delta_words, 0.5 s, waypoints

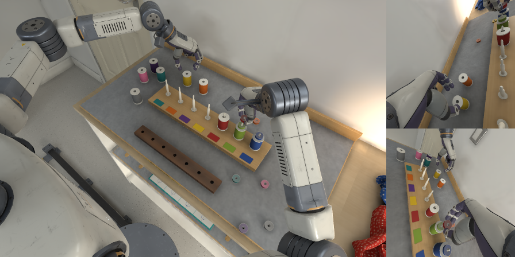R 147 525 403, 0 100 0, -11 0 99, 17, tips 15 30 124, 24 62 125, 6 61 125, -10 43 56, -22 41 51. L -30 562 676, 0 100 0, -99 0 -11, 43, tips 16 -18 125, 23 -75 125, 6 -76 125, -10 -40 66, -21 -39 59. Camera 672, -1 82 57, 100 2 0

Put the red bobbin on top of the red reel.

R left 54 down 10 away 42 tipaway 0 close 14t501512497i499493498m500495498r500500500l501499501 L left 4 down 20 away 10 tipaway 0 open 1t500500500i500500500m500500500r500499500l500500500
